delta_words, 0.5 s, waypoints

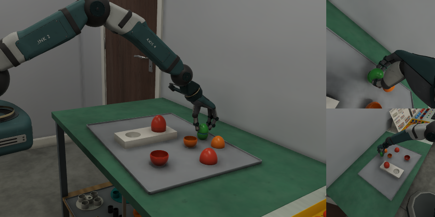R 165 383 1076, 0 100 0, 91 0 42, 33, tips 14 23 125, 24 71 125, 6 71 125. Base. Camera 440, 1 28 96, 100 -3 0

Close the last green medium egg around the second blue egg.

R down 12 cw 1 close 16t502522494i498488498m500490497 B500500500
